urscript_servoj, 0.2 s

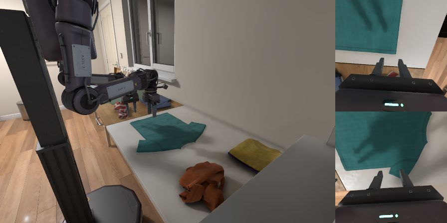R joints -12 5 -21 110 1 -98 21, 361 -110 965, -1 0 -100, -1 -100 0, 48. L joints -14 7 -9 101 -47 -84 -33, 337 152 893, 0 0 -100, -100 1 0, 40. Torso joints 945. Base. Camera -5 -808 1305, 52 76 -39, 83 -57 -1
servoj([-0.2113, 0.0823, -0.3698, 1.9229, 0.0195, -1.7023, 0.3669]) # right
rq_move(144) # right
servoj([-0.2481, 0.1303, -0.1538, 1.7619, -0.8243, -1.4578, -0.5789]) # left
rq_move(163) # left
set_torso([0.945])
set_base([0.000, 0.000, 0.0000])

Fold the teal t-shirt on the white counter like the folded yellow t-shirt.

servoj([-0.2602, 0.0869, -0.3238, 1.9116, -0.0366, -1.6331, 0.2571]) # right
servoj([-0.2436, 0.1540, -0.1805, 1.7452, -0.8069, -1.4322, -0.5666]) # left
set_base([0.000, 0.000, 0.0002])
